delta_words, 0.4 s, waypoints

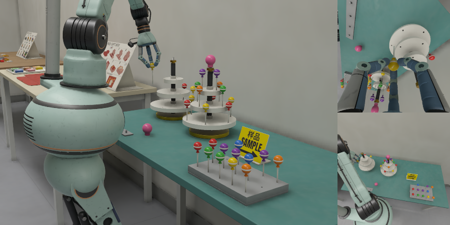R -79 237 1874, 22 96 -14, 83 -11 55, 21, tips 0 -19 146, 15 9 146, -16 9 147. Base. Camera 499, 0 24 97, 100 0 0

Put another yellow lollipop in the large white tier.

R right 26 down 61 away 110 tipaway 1 ccw 6 close 14t500508496i489495495m511494494
